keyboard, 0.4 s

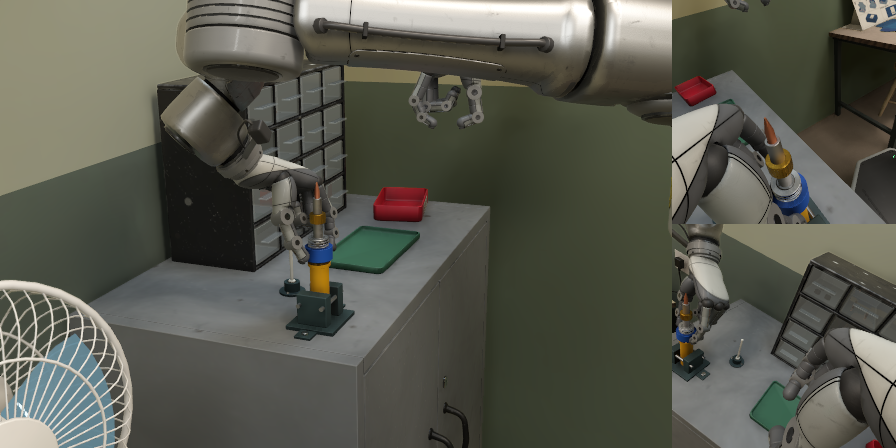R 164 228 1217, -6 97 -23, -97 0 23, 15, tips 16 28 122, 17 73 124, 6 47 80, -11 44 71. L -34 354 1034, 31 92 -23, -59 0 -80, 25, tips 14 -22 133, 17 -79 135, 7 -48 68, -11 -46 60. Base. Camera 1364, -1 30 95, 100 2 0

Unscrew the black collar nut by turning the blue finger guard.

R> d1 w1 x1 L> d1 e49 middle 0 1 8 ring 0 2 8
